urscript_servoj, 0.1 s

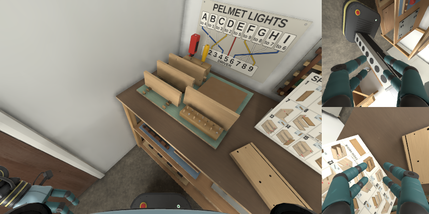R joints 98 129 -87 123 -103 98 78, 214 -581 193, 1 -24 -97, -5 97 -24, 33, tips 19 -25 131, 19 25 131, -19 25 131, -19 -25 131. L joints 90 129 -129 131 -74 79 -79, 116 302 40, -28 -65 -71, 38 -75 54, 37, tips 19 27 131, 19 -26 131, -19 -27 131, -19 26 131. Torso joints 682. Base. Head 0 52. Camera 125 0 575, 62 0 -79, 0 -100 0
servoj([1.7150, 2.2589, -1.5180, 2.1439, -1.7993, 1.7178, 1.3611]) # right
rq_move(179) # right
set_thumb([0.019, -0.025, 0.131]) # right
set_index([0.019, 0.025, 0.131]) # right
set_middle([-0.019, 0.025, 0.131]) # right
set_ring([-0.019, -0.025, 0.131]) # right
servoj([1.5757, 2.2519, -2.2555, 2.2882, -1.2896, 1.3846, -1.3804]) # left
rq_move(171) # left
set_thumb([0.019, 0.027, 0.131]) # left
set_index([0.019, -0.026, 0.131]) # left
set_middle([-0.019, -0.027, 0.131]) # left
set_ring([-0.019, 0.026, 0.131]) # left
set_torso([0.682])
set_base([0.000, 0.000, 0.0000])
set_head([0.0013, 0.9062])

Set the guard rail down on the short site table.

servoj([1.7154, 2.2604, -1.5180, 2.1446, -1.7994, 1.7167, 1.3602]) # right
rq_move(178) # right
set_thumb([0.019, 0.026, 0.131]) # left
set_middle([-0.019, -0.026, 0.131]) # left
set_base([0.000, 0.005, 0.1144])
